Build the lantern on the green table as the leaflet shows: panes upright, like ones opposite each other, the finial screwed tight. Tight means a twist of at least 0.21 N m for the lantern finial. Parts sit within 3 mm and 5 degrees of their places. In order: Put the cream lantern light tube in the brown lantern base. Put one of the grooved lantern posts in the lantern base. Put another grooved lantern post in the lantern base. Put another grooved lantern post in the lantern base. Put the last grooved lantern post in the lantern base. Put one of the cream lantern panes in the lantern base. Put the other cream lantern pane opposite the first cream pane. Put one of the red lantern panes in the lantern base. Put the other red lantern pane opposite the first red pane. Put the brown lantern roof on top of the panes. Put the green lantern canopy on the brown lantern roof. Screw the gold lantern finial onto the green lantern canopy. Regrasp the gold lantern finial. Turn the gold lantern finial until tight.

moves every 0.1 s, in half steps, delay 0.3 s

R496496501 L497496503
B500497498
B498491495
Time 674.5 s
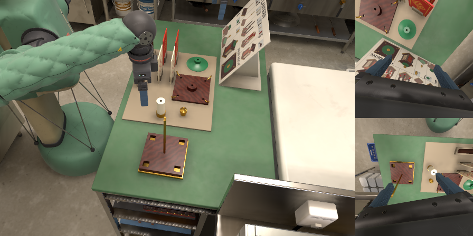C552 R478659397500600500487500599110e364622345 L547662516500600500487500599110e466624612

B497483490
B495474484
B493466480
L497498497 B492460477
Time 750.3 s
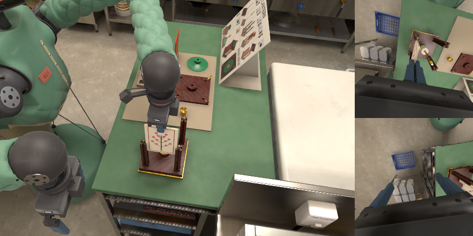C552 R445659306500600500507500600110e321626292 L493663361501600500515500599003e460616484

L499562502
L499550502
L497534503
L499518502
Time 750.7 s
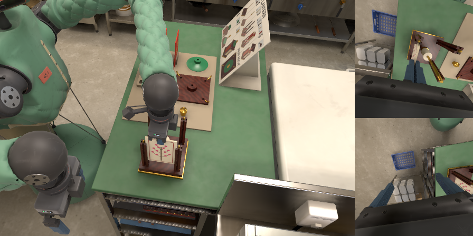C552 R445659306500600500507500600110e321626292 L493679361500600500515500599003e464621486

hold
L497498503
hold
hold
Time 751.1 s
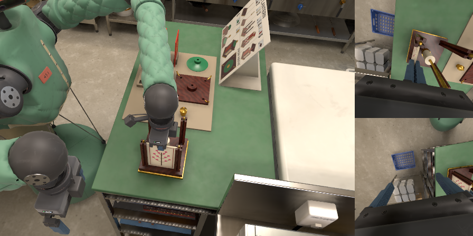C552 R445659306500600500507500600110e321626292 L494686361501600500515500599003e467625486

L499500502500500500517
hold
hold
hold
hold
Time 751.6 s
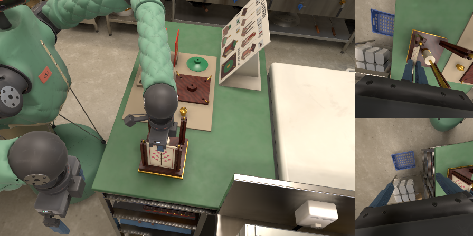C552 R445659306500600500507500600110e321626292 L494686361501600500515500599019e467625486

hold
hold
L497496503
L497494503
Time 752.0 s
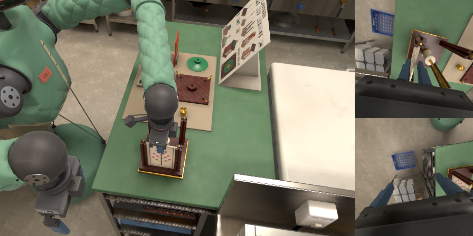C552 R445659306500600500507500600110e321626292 L494686361500600500515500599020e467625486

L499484502
L499468502
L497442503e485488477
L497420503e478480477
L498400509500502500500e477476480
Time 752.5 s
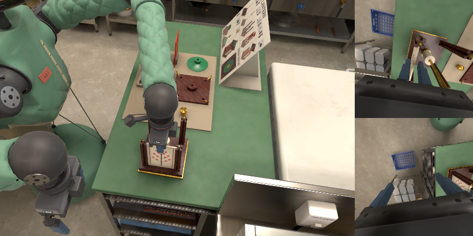C552 R445659306500600500507500600110e321626292 L494685361500600500515500599020e467625486

L498400520500508500500e482478489
L496416547500518500500e494478521
L495442575500526500516e509486552
L495476593500532500500e524498572
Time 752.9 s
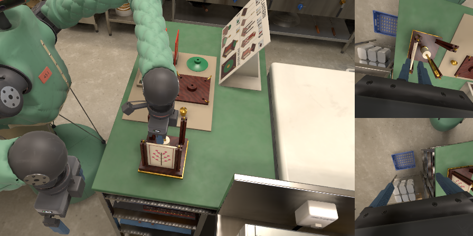C552 R445659306500600500507500600110e321626292 L493670362500600500516500599020e463619486

L495500600500536500500e529508581
L494514598500538500500e531516581
L494514596501538502500e529520581
L492514597502538501500e527522582
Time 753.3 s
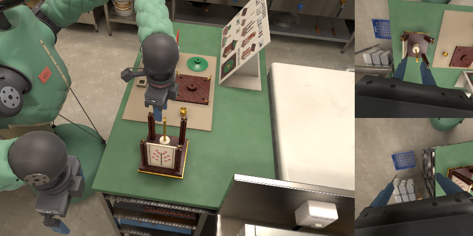C552 R445659306500600500507500600110e321626292 L493658375501600500533500594036e464613500

L492514597502536499500e522524579
L493514600500536500500e519526584
L494514598501536502500e517530583
L494514598501536502500e516532579
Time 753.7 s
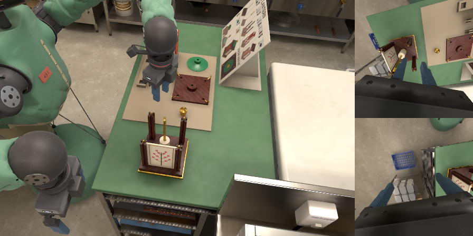C552 R445659306500600500507500600110e321626292 L492661395501600500557500582036e469615521

L492514598500538500500e512534582
L494514598500536500500e508534581
L494512596502536501500e505536578
L493512600502538501500e503538580
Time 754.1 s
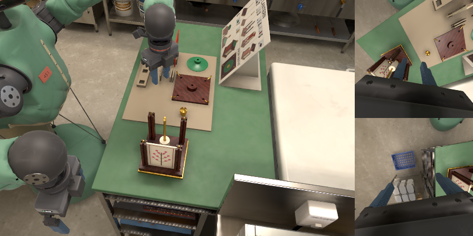C552 R445659306500600500507500600110e321626292 L491665416500600500577500563036e472620542

L494514596500536500500e499538580
L495514600500536500500e496540583
L494514598502536499500e492540578
L494514596502536501500e488540577
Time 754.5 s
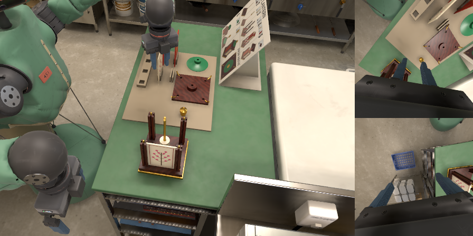C552 R445659306500600500507500600110e321626292 L490668437500600500592500540036e472626561

L494516598501536502500e484542578
L492512592500534500500e483542574
L494512583500532500500e482538566
L496526568500526500500e487538552
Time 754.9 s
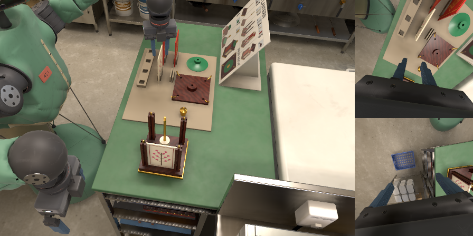C552 R445659306500600500507500600110e321627292 L489672457500600500599500514036e469634581

L496538549502518499500e493536538
L496540528502510501500e501530518
L498530509
L499516502500500500500
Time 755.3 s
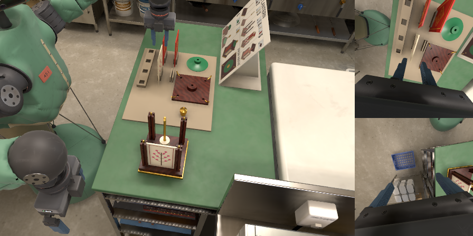C552 R445659306500600500507500600110e321627292 L488676475500600499600499491036e464642597

L497508503
hold
hold
hold
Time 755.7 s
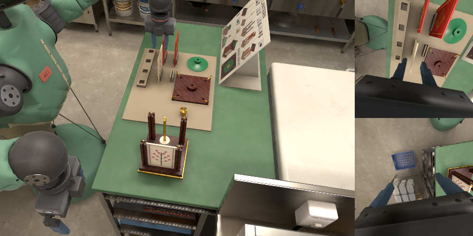C552 R445659306500600500507500600110e321627292 L488683478500600500599500486036e464646600

hold
L498504501
L498512501
L498524501
L499530502500500500480
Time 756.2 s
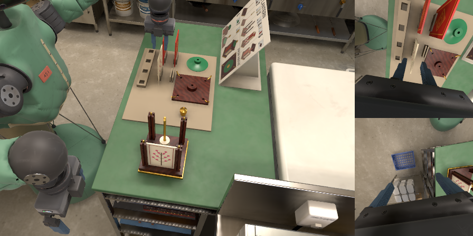C552 R445659306500600500507500600110e321627292 L488683478500600500599500486036e464647601

L497526503
L497518503
hold
hold
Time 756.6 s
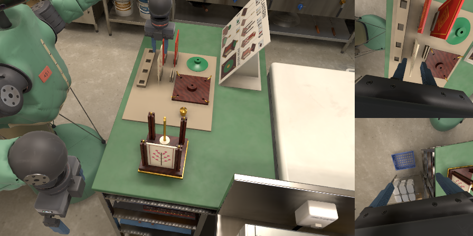C552 R445659306500600500507500600110e321627292 L488688478500600500599500486036e464649601

L498498501498500501484
hold
hold
hold
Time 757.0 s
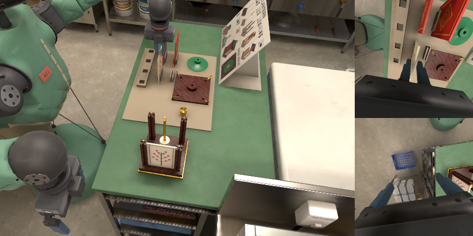C552 R445659306500600500507500600110e321627292 L488691478500600500599500486016e465651601

L499486502
L497470503e498484492
L496446501
L497428497499498498500
L499428484500490500500
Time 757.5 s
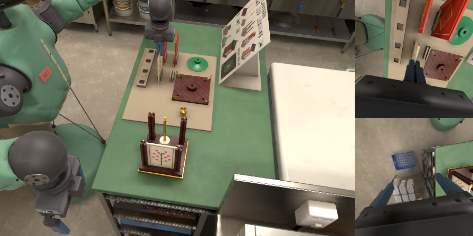C552 R445659306500600500507500600110e321627292 L488690478500600500599500486003e465651601

L503442468500482500500
L505456448502474499500e518460442
L506464436500468500500e521458431
L506468429500464500500e520460427
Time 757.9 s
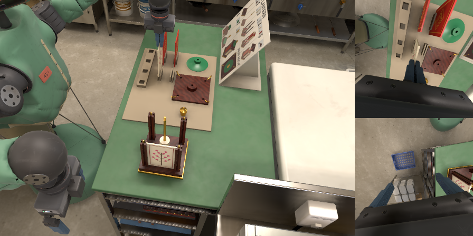C552 R445659306500600500507500600110e321627292 L488678476500600499599500489003e464644599

L506470431499464498500e519464425
L505468427499462498500e516464422
L505468425499462498500e515464418
L505470427500464500500e514468421
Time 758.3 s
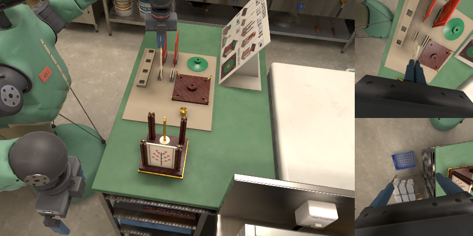C552 R445659306500600500507500600110e321627292 L490670463500600500599500512003e467635586

L506468429498464501500e509466420
L507466427498462499500
L506466429499462498500
L505468427500462500500
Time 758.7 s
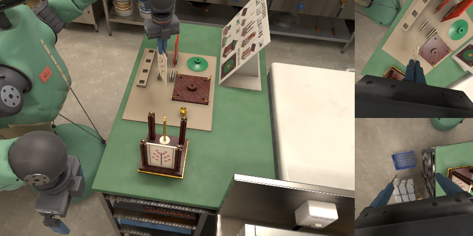C552 R445659306500600500507500600110e321626292 L491664447500600501592500538003e469626570

L505470427500462500500e501472412
L507468427499464498500e495470414
L505466427499464498500e494474412
L505468427499462498500e494478410
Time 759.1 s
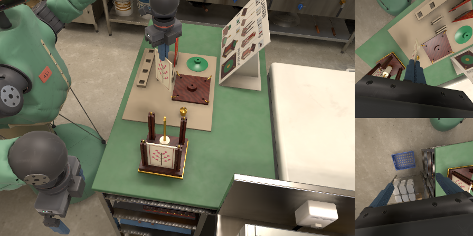C552 R445659306500600500507500600110e321626292 L493658431500600500578500563003e469619554

L506468429499462498500e490480411
L505468427498464499500e489482407
L505468427498464499500e487484408
L506468429500464500500e486488406
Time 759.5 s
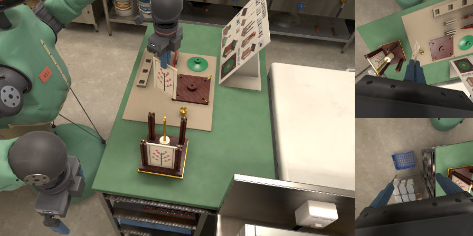C552 R445659306500600500507500600110e321626292 L495651415500600501558499582003e467612538

L506472431500464500500e484492405
L505484440499468498500e487500416
L503500453499476498500e493508435
L501516475498486501500e502514458
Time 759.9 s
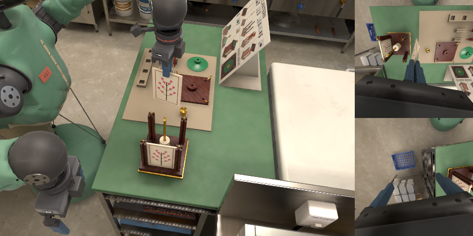C552 R445659306500600500507500600110e321626292 L497645399500600501534500594003e463607520

L500522494498494501500
L499518502
L497508503
hold
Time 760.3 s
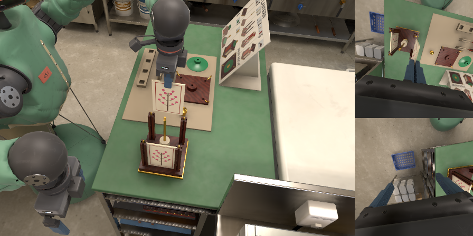C552 R445659306500600500507500600110e321626292 L498645388500600501516500599003e461606510

hold
hold
hold
L497500505
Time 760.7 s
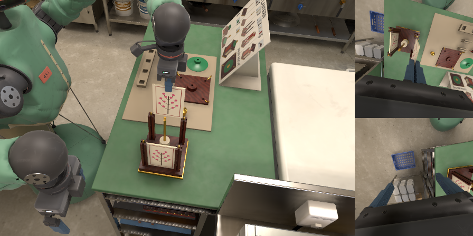C552 R445659306500600500507500600110e321626292 L498648388500600500515500599003e462608510

L497504505
L497506503
L497508503
L497506503
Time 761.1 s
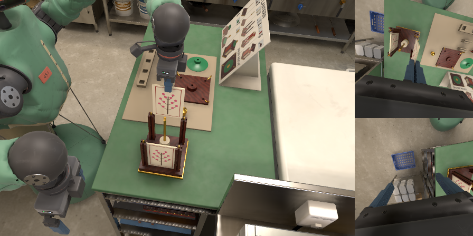C552 R445659306500600500507500600110e321626292 L498649388500600500515500599003e462608510

L499504502
L499502502
hold
hold
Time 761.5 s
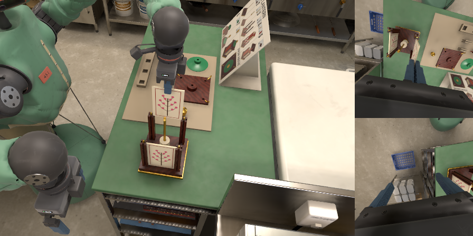C552 R445659306500600500507500600110e321626292 L498651388500600500515500599003e463608510

hold
L497508503
L497524503
L499546502e514522490
L499560504e518526490
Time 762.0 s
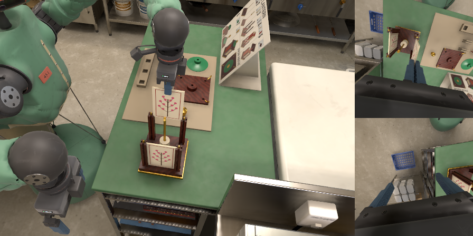C552 R445659306500600500507500600110e321626292 L498652388500600500515500599003e463609510

L499568504e520530492
L497572503
L497570503
L499570502
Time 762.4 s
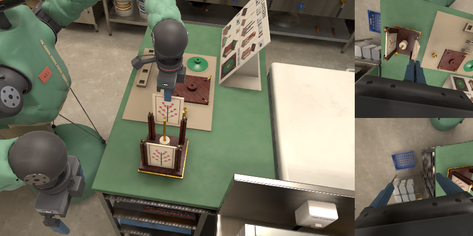C552 R445659306500600500507500600110e321626292 L498661388500600500515500599003e465611512

L499562502e517530487
L499550502
L497532503
L497518503
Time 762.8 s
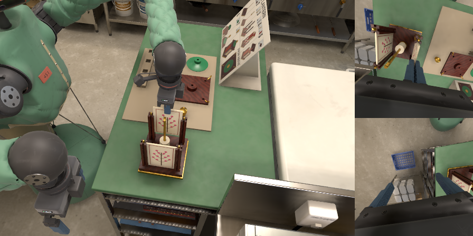C552 R445659306500600500507500600110e321626292 L498677389500600500515500599003e469618513

L497506503
hold
hold
L498498501500500500517
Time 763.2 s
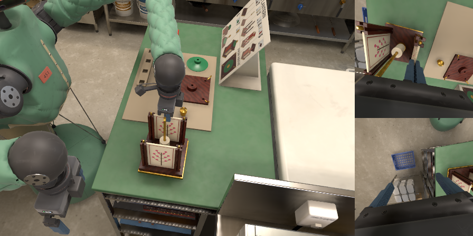C552 R445659306500600500507500600110e321626292 L498685389500600500515500599003e471620513

hold
hold
hold
hold
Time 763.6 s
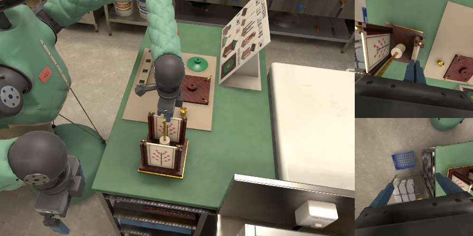C552 R445659306500600500507500600110e321626292 L498686389500600500515500599007e471620513

hold
hold
hold
L497484503
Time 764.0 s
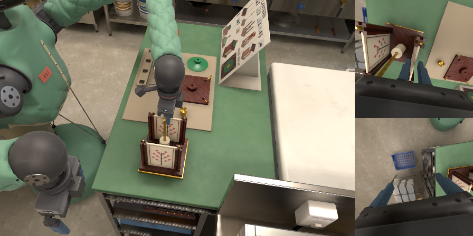C552 R445659306500600500507500600110e321626292 L498686388500600500515500599020e471621513

L497468505
L498444509500498500500e488484489
L499430519500494500516
L501440546499482498500
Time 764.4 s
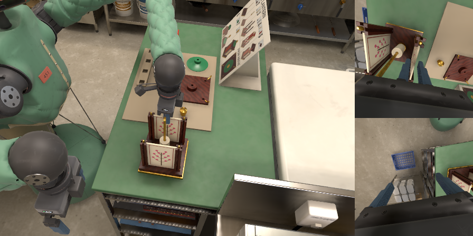C552 R445659306500600500507500600110e321626292 L498683389500600500515500599020e471620513

L504466574500472500500
L506484590500466500500e494484564
L506496596500464500500e491482567
L505500599500464500500e489484572
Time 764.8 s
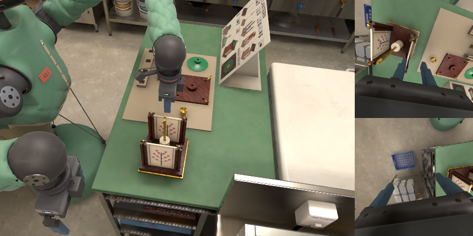C552 R445659306500600500507500600110e321626292 L498673395500600500506500600036e468614517

L502500598500462500500e489490572
L502500596500462500500e488492571
L505500599500464500500e486492571
L507500598501464502500e483492568
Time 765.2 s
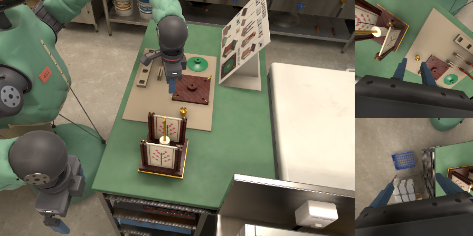C552 R445659306500600500507500600110e321626292 L500672415500600500480500598036e465609535

L505500599501462502500
L505500599502462499500
L505500599502462499500e477496568
L505498599500462500500e472496567
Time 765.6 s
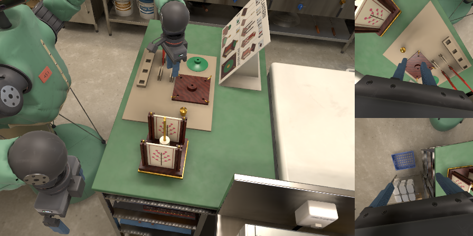C552 R445659306500600500507500600110e321626292 L501673435500600500454500589036e461606553

L503500599500462500500e472498567
L504502597500464500500e471502563
L504500597500464500500e470502561
L504500597500464500500e470504559
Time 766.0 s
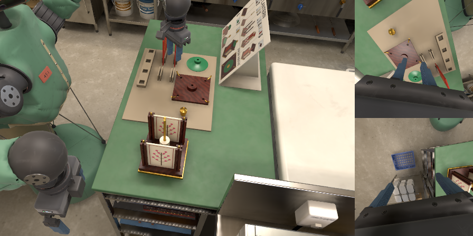C552 R445659306500600500507500600110e321626292 L502673456500600500431500572036e454605571

L505500599502462499500e468506560
L504500597502462499500e469508555
L504500597500464500500e467510556
L506500594500464500500e466508554
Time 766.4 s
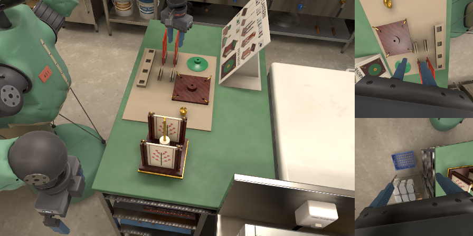C552 R445659306500600500507500600110e321627292 L504674477500600500414501551036e446605587

L504504589500468500500e473512548
L503516572500474500500e482514537
L502530554500480500500
L500534529502488499500
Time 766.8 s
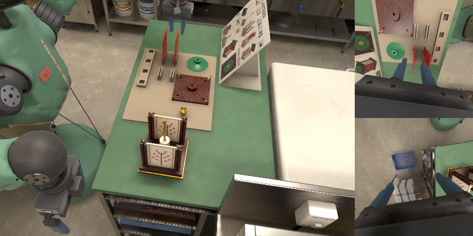C552 R445659306500600500507500600110e321627292 L505675497500600500403500526036e437606601

L500530513
L497520503
L497510503
hold
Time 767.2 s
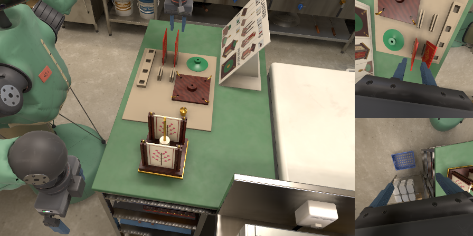C552 R445659306500600500507500600110e321627292 L506682506501600500401501514036e433610608

hold
hold
hold
hold
L499504502498500501500
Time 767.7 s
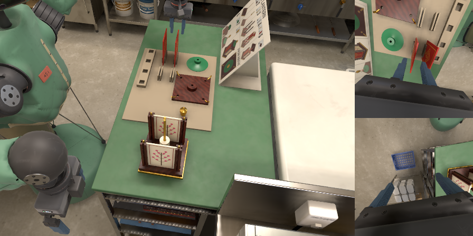C552 R445659306500600500507500600110e321627292 L506683506501600501401501514036e433610609

L499512502
L499524502
L499532502500500500480
L499528502
L498518501e512502490
hold
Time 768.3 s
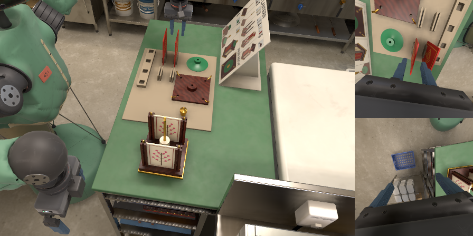C552 R445659306500600500507500600110e321627292 L506686506500600500401500514036e434612609

L496498501
L497498503
L499498504500498500484
hold
